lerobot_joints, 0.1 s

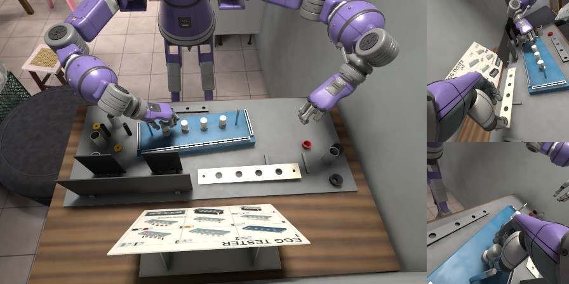R joints 107 36 -82 80 115 -75 -69, 519 -80 105, 0 0 -100, -31 95 0, 30, tips 15 24 124, 24 70 126, 6 69 125, -10 40 66. L joints 125 56 -85 54 119 -81 -60, 592 376 234, 0 0 -100, -52 85 0, 34, tips 15 -22 125, 23 -72 126, 6 -71 125, -10 -40 66. Torso joints 409. Base. Camera 989 58 797, -49 4 -87, 6 100 1
{"right_j1.pos": 107.0, "right_j2.pos": 35.7, "right_j3.pos": -81.9, "right_j4.pos": 79.8, "right_j5.pos": 115.0, "right_j6.pos": -74.9, "right_j7.pos": -69.0, "right_grip.pos": 31, "right_thumb_x.pos": 14.9, "right_thumb_y.pos": 24.4, "right_thumb_z.pos": 124.4, "right_index_x.pos": 24.1, "right_index_y.pos": 69.5, "right_index_z.pos": 125.6, "right_middle_x.pos": 6.4, "right_middle_y.pos": 69.1, "right_middle_z.pos": 125.3, "right_ring_x.pos": -10.0, "right_ring_y.pos": 39.8, "right_ring_z.pos": 66.0, "left_j1.pos": 124.7, "left_j2.pos": 55.8, "left_j3.pos": -85.2, "left_j4.pos": 54.0, "left_j5.pos": 118.8, "left_j6.pos": -81.4, "left_j7.pos": -59.7, "left_grip.pos": 36, "left_thumb_x.pos": 15.2, "left_thumb_y.pos": -22.2, "left_thumb_z.pos": 124.5, "left_index_x.pos": 23.5, "left_index_y.pos": -71.7, "left_index_z.pos": 125.6, "left_middle_x.pos": 6.2, "left_middle_y.pos": -71.2, "left_middle_z.pos": 125.2, "left_ring_x.pos": -10.4, "left_ring_y.pos": -39.8, "left_ring_z.pos": 65.7, "t1.pos": 409.5, "forward.pos": 0.0, "left.pos": 0.0, "turn_left.pos": 0.0}

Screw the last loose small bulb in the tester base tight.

{"right_j1.pos": 109.2, "right_j2.pos": 25.2, "right_j3.pos": -83.9, "right_j4.pos": 64.5, "right_j5.pos": 118.3, "right_j6.pos": -92.7, "right_j7.pos": -95.3, "right_grip.pos": 29, "right_thumb_x.pos": 14.9, "right_thumb_y.pos": 25.4, "right_thumb_z.pos": 124.4, "right_index_x.pos": 24.2, "right_index_y.pos": 67.5, "right_index_z.pos": 125.6, "right_middle_x.pos": 6.4, "right_middle_y.pos": 68.1, "right_middle_z.pos": 125.3, "right_ring_x.pos": -10.0, "right_ring_y.pos": 39.8, "right_ring_z.pos": 65.4, "left_j1.pos": 124.5, "left_j2.pos": 55.8, "left_j3.pos": -85.2, "left_j4.pos": 54.0, "left_j5.pos": 118.8, "left_j6.pos": -81.4, "left_j7.pos": -59.8, "left_grip.pos": 35, "left_thumb_x.pos": 15.1, "left_thumb_y.pos": -22.4, "left_thumb_z.pos": 124.8, "left_index_x.pos": 23.4, "left_index_y.pos": -71.7, "left_index_z.pos": 125.6, "left_middle_x.pos": 6.1, "left_middle_y.pos": -70.6, "left_middle_z.pos": 125.2, "left_ring_x.pos": -10.5, "left_ring_y.pos": -40.4, "left_ring_z.pos": 65.0, "t1.pos": 410.0, "forward.pos": 0.0, "left.pos": 0.0, "turn_left.pos": 0.0}
